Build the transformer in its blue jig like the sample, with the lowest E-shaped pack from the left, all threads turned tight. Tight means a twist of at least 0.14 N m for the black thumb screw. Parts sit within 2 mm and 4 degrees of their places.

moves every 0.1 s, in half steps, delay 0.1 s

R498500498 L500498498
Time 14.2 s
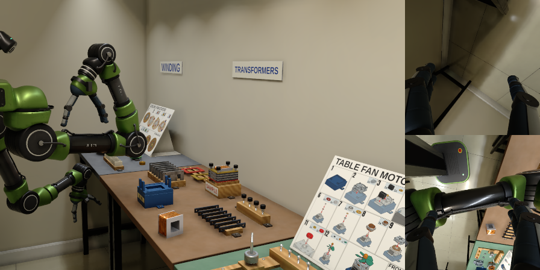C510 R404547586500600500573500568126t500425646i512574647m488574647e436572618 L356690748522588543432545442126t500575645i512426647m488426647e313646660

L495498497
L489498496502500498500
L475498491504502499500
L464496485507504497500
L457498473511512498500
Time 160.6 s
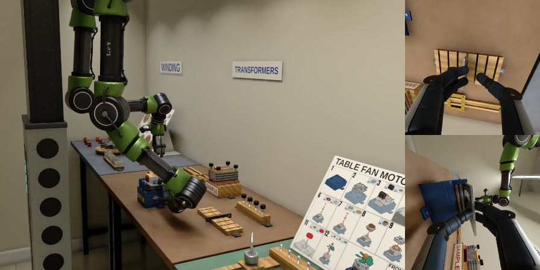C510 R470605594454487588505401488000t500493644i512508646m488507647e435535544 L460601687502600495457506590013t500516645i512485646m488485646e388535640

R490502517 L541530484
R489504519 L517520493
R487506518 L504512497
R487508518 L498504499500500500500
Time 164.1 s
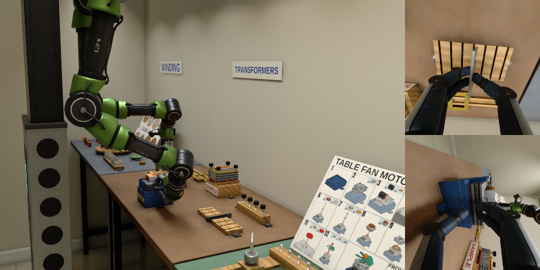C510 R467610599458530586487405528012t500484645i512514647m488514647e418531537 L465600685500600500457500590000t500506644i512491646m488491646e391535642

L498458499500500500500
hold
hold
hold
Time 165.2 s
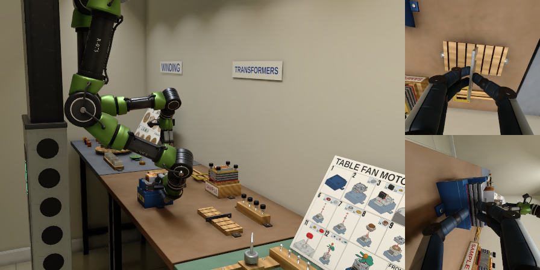C510 R468610598458530586487405528012t500484645i512514647m488514647e417531537 L464592683504600492457509590000t500506644i512491646m488491646e388535640

R540484455484474483500t500487500i500513500m500513500 L452512430415500459500
R556486454474456476500t500480500i500521500m500520500 L447512421406500455500
R567490457461436466500t500475500i500525500m500525500 L449514418402500450500
R577496460454422458500t500474500i500527500m500527500 L450516414398498449500
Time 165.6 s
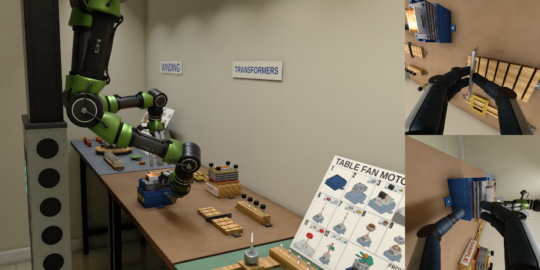C510 R473608592451540577476408532035t500473645i512525647m488525647e420532539 L457594672521586453463552577000t500506644i512491646m488491646e383534634

R582498464447414452500t500474500i500527500m500527500 L451518412398498449500
R582500464446412450500m500519499 L453520413400498450500
R580500467446412450500 L460522417411498455500
R578500467446412450500 L472526420425500462500
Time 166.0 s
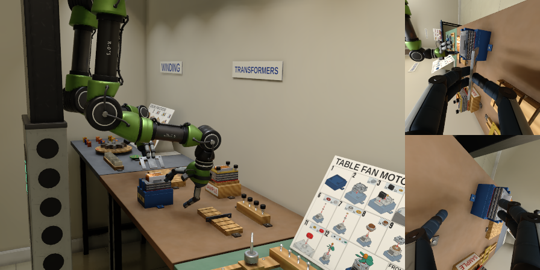C510 R486608584439571535439429535097t500442646i512557647m488557647e432534539 L450596657540537416483593533000t500506644i512491646m488491646e386533629

R576502466445410449500 L487528425449500473500
R573502464445410449500t500499500 L501530434470500483500
R573504464446410450500 L508522446486500493500
R572504461446412450500 L511514459495500497500
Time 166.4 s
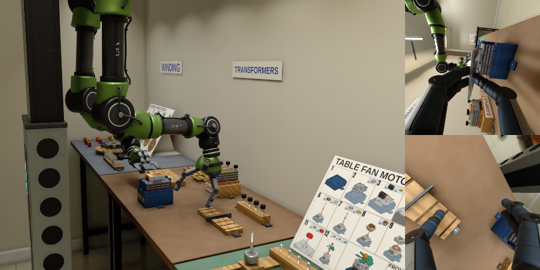C510 R501609577463589475407464508104t500439646i512560647m488560646e438535540 L447601643543496410502600497000t500506644i512491646m488491646e389534632

R570508461448414451500 L509506473
R565510462450416452500 L506502483t500474484m500527484
R553518468457428459500 L502500492
R541524475466444468500
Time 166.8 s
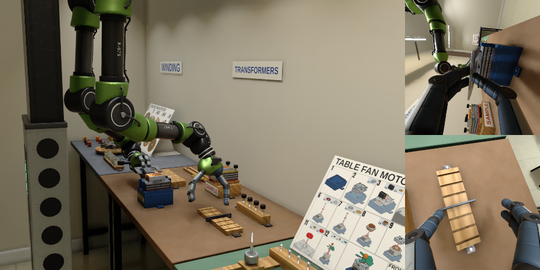C510 R512610570503583444405485473104t500438646i512560647m488560646e437535538 L449602639543495410502600495000t500506644i512491646m488491646e388534632

R526526484478464481500
R513524491
R503516495
R499508497501498498500
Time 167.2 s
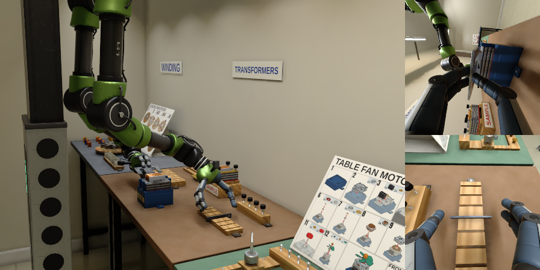C510 R519614567530571436413492451104t500438646i512560647m488560646e436534536 L449602638543495410502600496000t500506644i512491646m488491646e388534632

hold
hold
hold
hold
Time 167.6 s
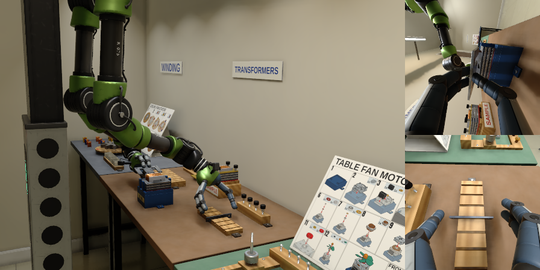C510 R519615567530571436413492450104t500438646i512560647m488560646e436534536 L449602638543495410502600496000t500506644i512491646m488491646e388534632

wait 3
R500504500 L499502497496500498500
R500506500 L499506497495500497500
R502514501 L500512496491500496500
R502518501 L502516496487500494500t500475485i500527484m500527483
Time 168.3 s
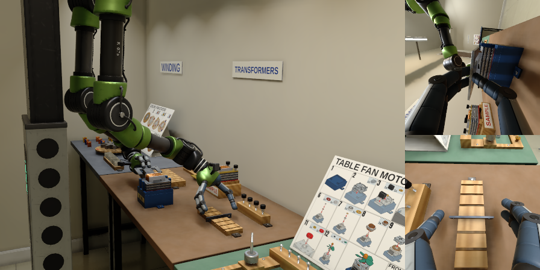C510 R519616567530571436413492450104t500438646i512560647m488560646e436534536 L449603638543493410503600494000t500506644i512491646m488491646e389534633

R502526501 L503516493487500494500
R500528500 L503514488489500495500
R498528499 L506510483493500497500
R498522499t500504500i500497500m500495500 L508508479
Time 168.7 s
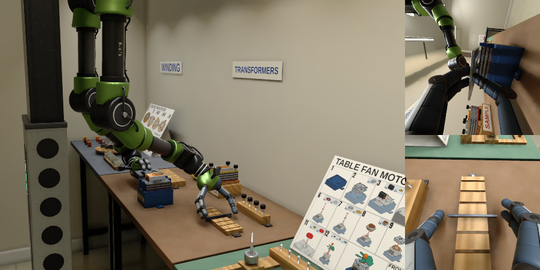C510 R519620567530571436413492451104t500438646i512560647m488560646e438535538 L449605637543485411506599487000t500506644i512491646m488492646e391535637

R498514499t500505500i500496500m500494500 L509504478
Rm500494500 L509502478
Rt500505500i500496500m500496500 L507500477
R498500499t500504500i500496500m500497500 L508498479
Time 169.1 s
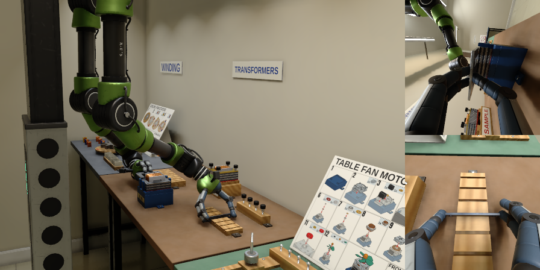C510 R519623567530571436413492450095t500443646i512556647m488555646e439535539 L451606633543484411506599486000t500506644i512491646m488492646e391535638

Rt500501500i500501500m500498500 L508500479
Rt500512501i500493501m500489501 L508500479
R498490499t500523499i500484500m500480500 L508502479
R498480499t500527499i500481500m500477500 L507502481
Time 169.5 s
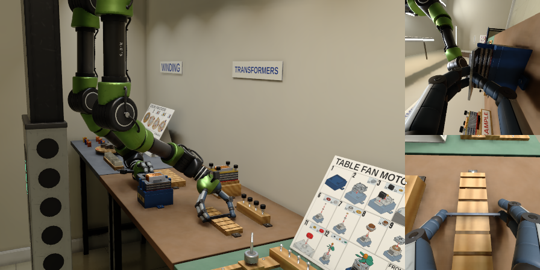C510 R519623567530571436413492450089t500447646i512551647m488554646e439535540 L453606630542484411506599486000t500506644i512491646m488492646e390535637

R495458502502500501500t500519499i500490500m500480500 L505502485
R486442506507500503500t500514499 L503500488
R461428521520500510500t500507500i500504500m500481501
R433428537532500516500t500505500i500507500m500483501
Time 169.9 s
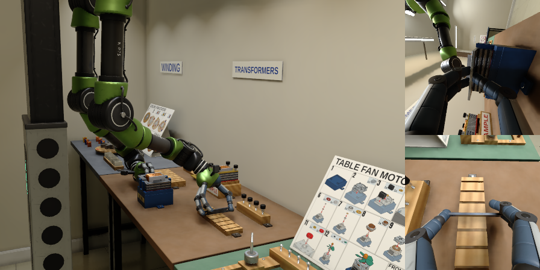C510 R518616568529573438414492450080t500451645i512538647m488558646e437534537 L454607628543484411507599486000t500506644i512492646m488492646e389535637

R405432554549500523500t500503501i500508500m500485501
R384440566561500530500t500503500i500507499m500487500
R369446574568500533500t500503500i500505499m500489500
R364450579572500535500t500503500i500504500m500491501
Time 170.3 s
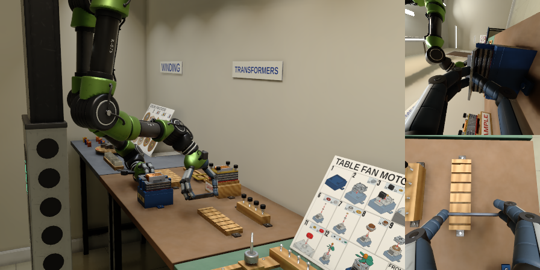C510 R503606578519590461414495448086t500447645i512547647m488555646e429532525 L454607628543484411507599486000t500506644i512492646m488492646e389535637

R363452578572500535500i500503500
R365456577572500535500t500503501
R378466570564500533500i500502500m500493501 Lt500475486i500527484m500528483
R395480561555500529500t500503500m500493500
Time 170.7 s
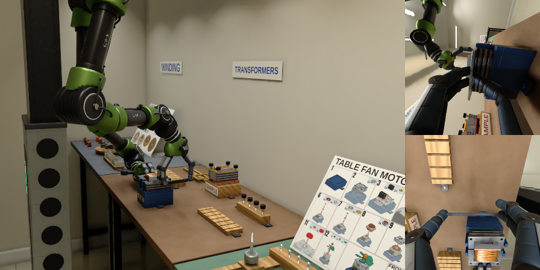C510 R480598591501600500415501447089t500445645i512550647m488554646e423526510 L454607628543484411507599486000t500506644i512492646m488492646e389535637

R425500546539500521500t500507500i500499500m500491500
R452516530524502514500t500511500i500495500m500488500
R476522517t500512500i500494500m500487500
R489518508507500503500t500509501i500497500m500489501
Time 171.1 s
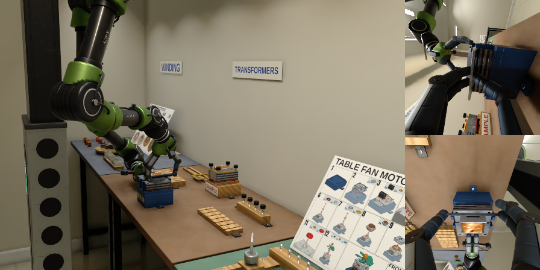C510 R468598599490597521415502448087t500447645i512548647m488554646e424523502 L454607628543484411507599486000t500507644i512492646m488492646e389534637

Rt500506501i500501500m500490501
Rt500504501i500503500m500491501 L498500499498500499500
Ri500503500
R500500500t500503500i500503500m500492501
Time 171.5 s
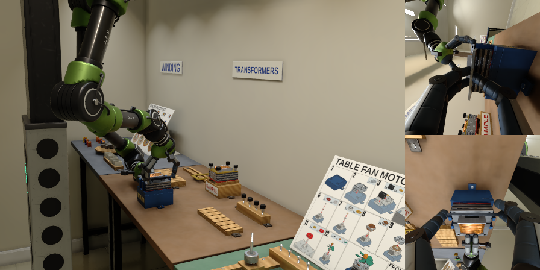C510 R467600600489597523415503448088t500446646i512548647m488555646e424523502 L454607628543484411507599485000t500507644i512492646m488492646e390535637

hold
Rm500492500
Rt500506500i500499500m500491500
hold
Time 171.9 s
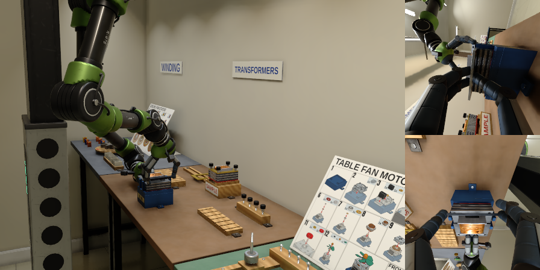C510 R467600600489597523415503448089t500446645i512550647m488554646e424523502 L454607628543484411507599485000t500507644i512492646m488492646e390535637

hold
Rt500505501i500501500m500492501
R499500502t500504501 Lt500487494i500514493m500515492
R497502505m500493501 Lt500499500i500501500m500501500
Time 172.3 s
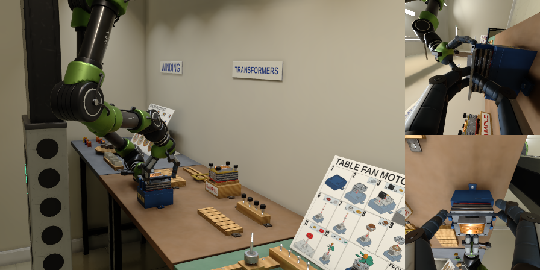C510 R467600600489597523415503448088t500446645i512549647m488554646e424523502 L454607628543484411507599485000t500507644i512492646m488492646e390535637

R496504509t500504500 L499498502t500501500i500499500m500499500
R493508514t500507500i500499500m500490500 L499498502502500501500t500502500i500497500m500497500
R492512516t500509500i500497500m500488500 L497498505505500503500t500503499i500497499m500497499
R492514516t500508500m500489500 L493498510511500505500t500503499i500497499m500497499
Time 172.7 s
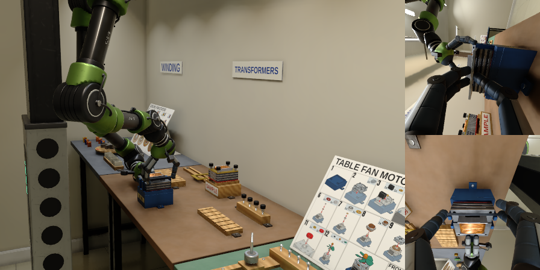C510 R466601602489597523415503448088t500446645i512549647m488554646e426524502 L454606628543484411507599486003t500510645i512489646m488489646e390535637

R494514513t500506501i500499500m500490501 L489496519520500510500i500498500m500499500
R496512509t500504501i500501500m500491501 L484496528532500513500t500503500m500499500
R497512505i500502500 L483498530540500519500t500503501i500499501m500499501
R496510503t500504500i500503500m500492500 L487504527545500522500
